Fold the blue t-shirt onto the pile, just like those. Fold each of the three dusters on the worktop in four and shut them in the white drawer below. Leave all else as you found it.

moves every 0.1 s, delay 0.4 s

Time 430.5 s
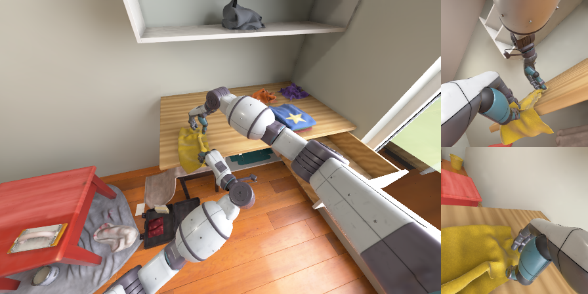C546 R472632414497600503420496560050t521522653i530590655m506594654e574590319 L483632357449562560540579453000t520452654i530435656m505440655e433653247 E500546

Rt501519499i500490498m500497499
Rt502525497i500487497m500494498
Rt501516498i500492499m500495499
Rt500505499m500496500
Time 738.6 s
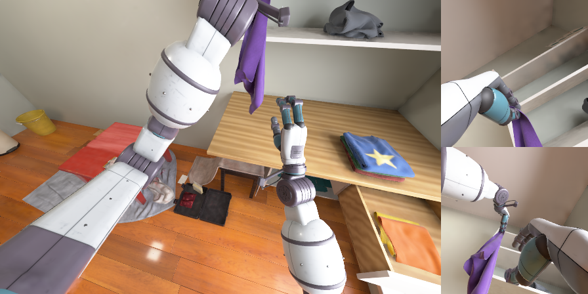C546 R547566353492483598500402482059t522518653i530597655m506598655e573656207 L530492394534526590491597475000t521451653i530436655m506440654e438592321 E500546

L500482512
L509433552e517433534
L507466530
L497531477
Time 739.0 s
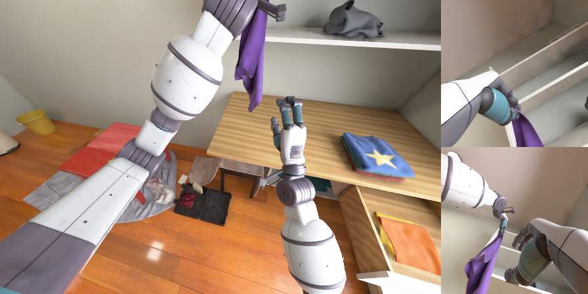C546 R547567353492483598500401483059t522518653i530597655m506598655e573656206 L531496400534527590491596475000t521451653i530436655m506440654e438594319 E500546

L489569443e483569464
L492523462e492528485
L501464496e504471515
L505461503e494457521
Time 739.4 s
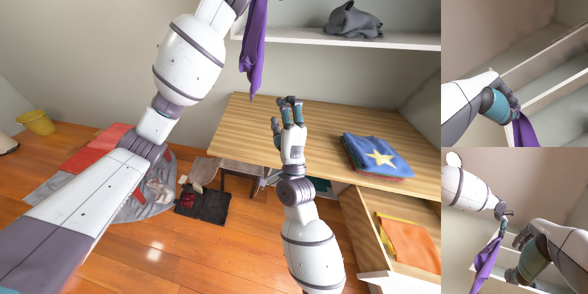C546 R547566353492483598500402483059t522518653i530597655m506598655e572656207 L532484409534526590491596475000t521451653i530436655m506440654e441582325 E500546

L501496491e474478507
L494513487e474496499
Le487498499
hold
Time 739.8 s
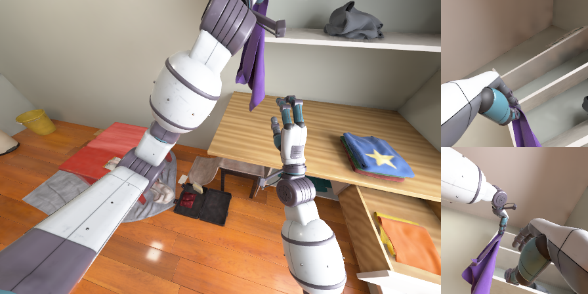C546 R547566353491482598500402482059t522518653i530597655m506598655e574656207 L530492397534525591492597476000t521451653i530436655m506440654e439593321 E500546

hold
L502502501
hold
hold
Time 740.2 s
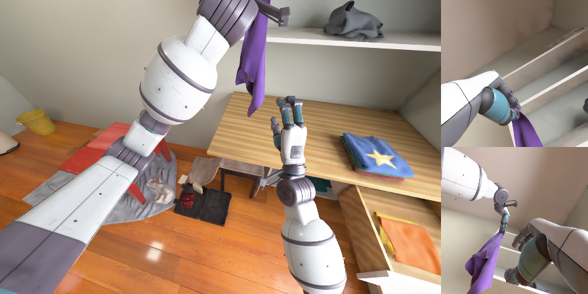C546 R547566353491483598500402482059t522518653i530597655m506598655e574656207 L529492393534526590491597476000t521451653i530436655m506440654e431587322 E500546

hold
hold
hold
hold
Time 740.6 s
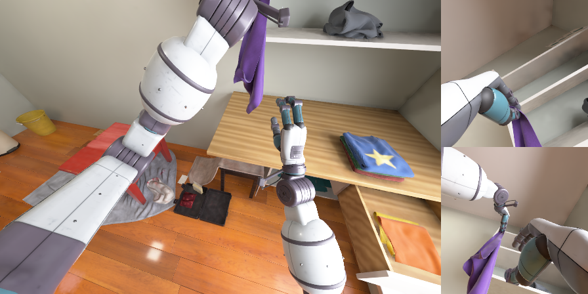C546 R547566353492483598500402483059t522518653i530597655m506598655e573656207 L529492394534526590491596475000t521451653i530436655m506440654e430588322 E500546

hold
hold
hold
hold
